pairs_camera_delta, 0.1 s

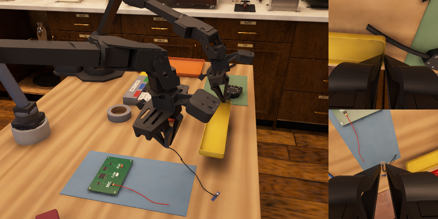R 9 70 632, 14 79 60, 49 -58 65, 8. L 189 -34 943, 30 87 38, 25 -46 85, 2. Camera 504, -1 -86 -51

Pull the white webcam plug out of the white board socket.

R: position x=+28 y=-27 z=-22 rotation rx=+3.4 ry=+6.0 rz=+0.4 grip=-3 | L: position x=+0 y=+0 z=+0 grip=-2
